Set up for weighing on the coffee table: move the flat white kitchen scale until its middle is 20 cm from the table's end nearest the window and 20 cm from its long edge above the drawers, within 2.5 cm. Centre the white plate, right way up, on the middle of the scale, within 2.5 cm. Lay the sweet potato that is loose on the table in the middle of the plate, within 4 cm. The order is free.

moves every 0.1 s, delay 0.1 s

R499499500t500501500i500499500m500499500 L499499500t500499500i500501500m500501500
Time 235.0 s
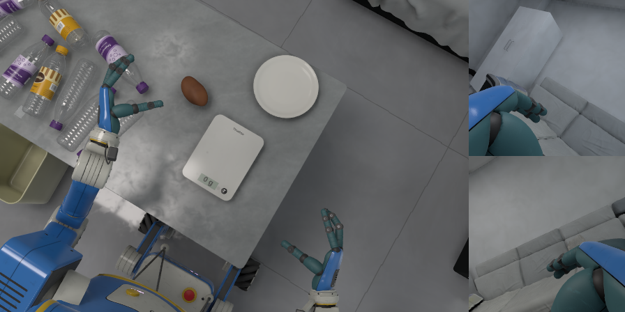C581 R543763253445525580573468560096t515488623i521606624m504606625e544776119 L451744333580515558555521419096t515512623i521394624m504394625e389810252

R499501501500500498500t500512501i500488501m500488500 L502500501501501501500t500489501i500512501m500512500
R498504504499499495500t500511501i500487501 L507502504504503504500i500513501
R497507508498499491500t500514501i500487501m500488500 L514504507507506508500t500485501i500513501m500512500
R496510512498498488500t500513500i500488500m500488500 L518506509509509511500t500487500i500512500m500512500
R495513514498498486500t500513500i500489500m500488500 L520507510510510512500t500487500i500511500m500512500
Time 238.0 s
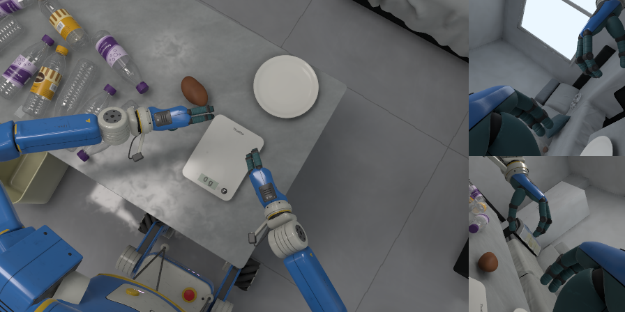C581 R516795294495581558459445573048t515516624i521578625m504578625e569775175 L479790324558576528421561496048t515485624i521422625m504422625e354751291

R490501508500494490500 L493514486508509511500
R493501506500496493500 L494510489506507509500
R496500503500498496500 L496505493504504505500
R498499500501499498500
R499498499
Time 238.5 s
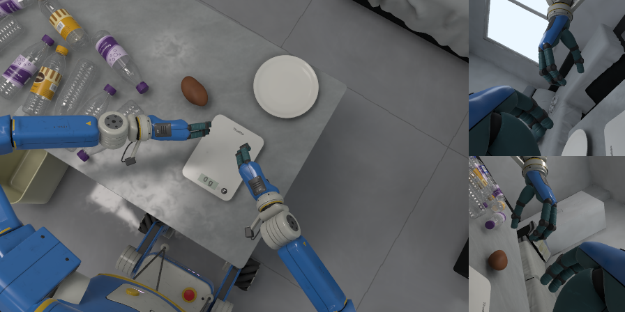C581 R512797297502581558447452569048t515516624i521578625m504578625e570772183 L476796318550581531414549512048t515485624i521422625m504422625e355740294

L500499499
hold
hold
hold
R500498499 L500498499
R500497499 L500497499
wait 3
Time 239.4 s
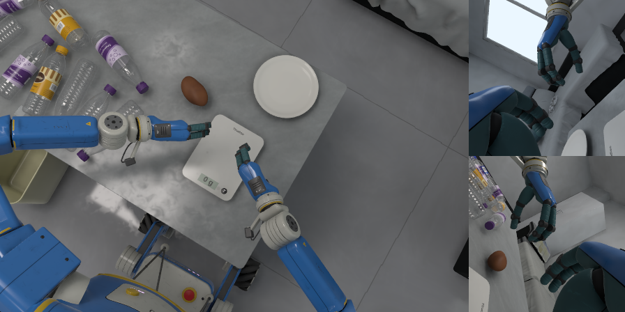C581 R512796297502581559446451569048t515516624i521578625m504578625e570772183 L476796318550581531414549512048t515485624i521422625m504422625e355740294

R500500499 L500499499
R500503499e501502501 L500503499e501503501
R500510499e501509502 L500510499e501510501
R500518499e501518501 L500518500e501518501
R500525499e499525501 L500524500e501525500
R500529499e498527500 L500528499e501530500
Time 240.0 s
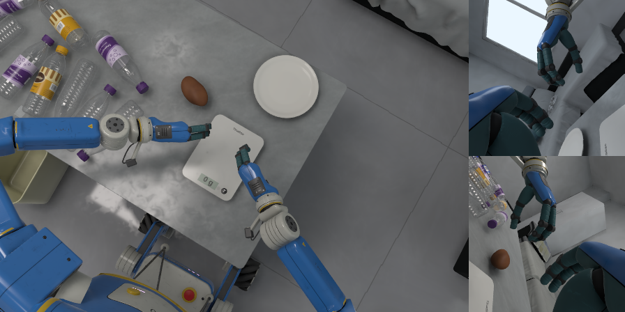C581 R512800297502581559446451569048t515516624i521578625m504578625e570775183 L476800318550581531414549512048t515485624i521422625m504422625e355743294

R500526499e499526500 L500526499e501528500
R499523499e499524501 L500523499e501525500
R499520500e500522501 L500521499e501522500
R500520500e500521501 L500520499e501522500
R500520500e500521501 L500520500e501522500
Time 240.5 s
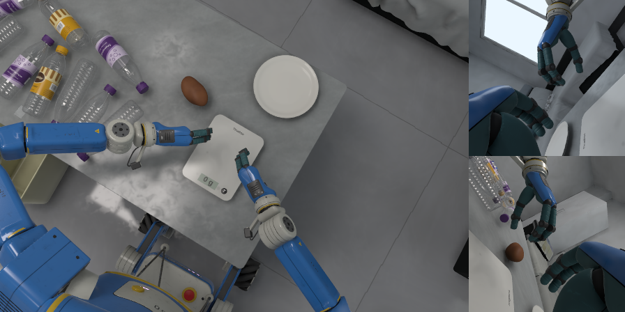C581 R512814297502581559446451569048t515516624i521578625m504578625e570788183 L476814318550581531414549512048t515485624i521422625m504422625e356757294

R500519499e500521501 L500519499e500521500
R500520499e500522501 L500520499e500522500
R500518499e501521501 L500518499e500519501
R500512499e502516502 L500512500e500514501
Re501508502
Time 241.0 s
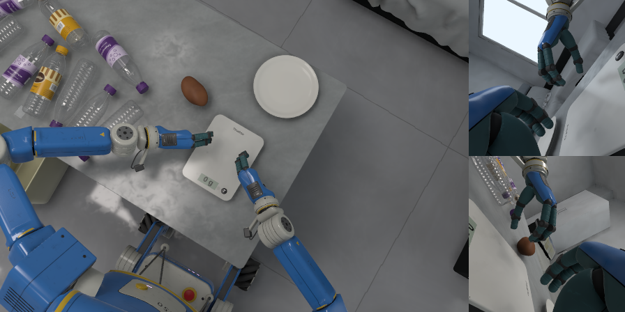C581 R512824297502581559446451569048t515516624i521578625m504578625e570799183 L476824318550581531414549512048t515485624i521422625m504422625e356767294

L499499499
hold
hold
R500500500
hold
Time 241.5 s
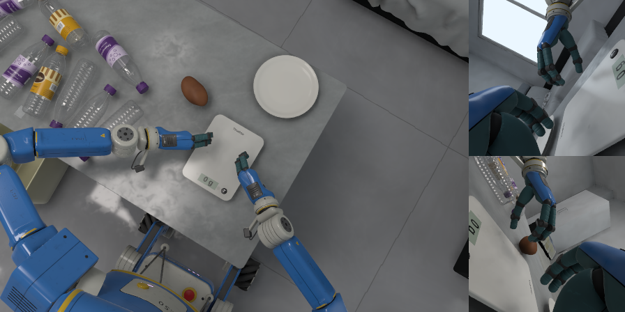C581 R512825297502581559446451569048t515516624i521578625m504578625e570801183 L476826318550581531414549512048t515485624i521422625m504422625e355769294

R498506500 L502505499
R496515502499500500500 L505514498
R494519504 L508518497
R491513505 L510514495500500501500
R489506506 L511506493
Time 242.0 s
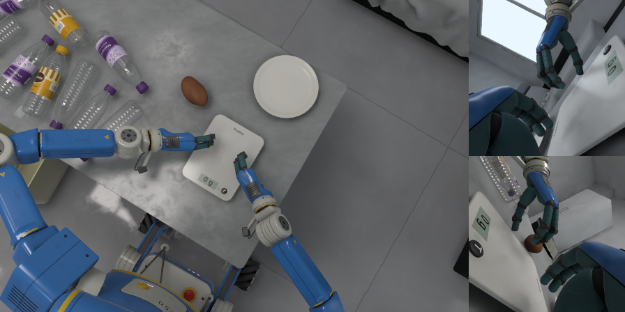C581 R511831298502582558446452569048t515516624i521578625m504578625e568804184 L478830317550581531414549512048t515485624i521422625m504422625e357773294

R488501506 L511501492
R491500499 L509499488
R493499488 L505499481t501497500
R496499477t504505500 L502499472500501499500t504493500
R497498468t506506500 L501499465t507491501
